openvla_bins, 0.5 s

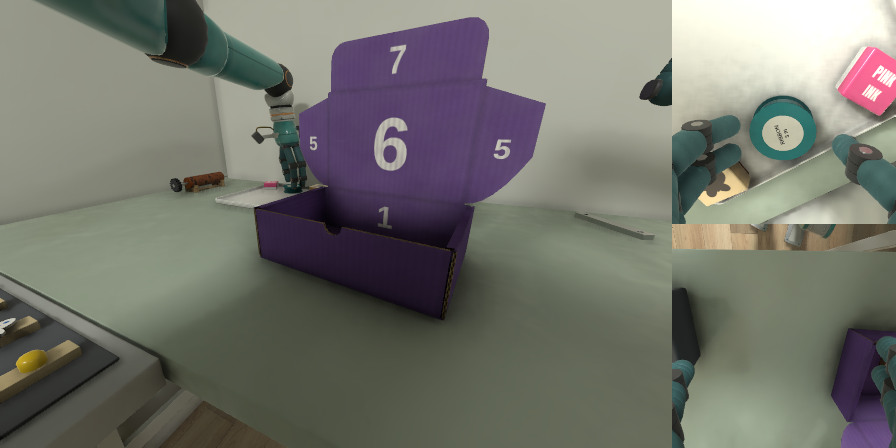R 220 -45 85, -15 89 43, -92 -28 28, 126, tips 0 -75 145, 12 74 147, -12 73 147. L -116 -120 690, 9 92 39, -47 -31 83, 66, tips 0 44 145, 12 -39 146, -12 -39 146. Base. Head 46 20. Camera 961, 0 -94 -34

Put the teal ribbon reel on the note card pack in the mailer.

128 128 128 128 128 128 255 128 128 128 128 128 128 128 128 128 128 138 132 128 128 128 116 128 122 128 128 129 128 128 129 128 128 128 128 128 128
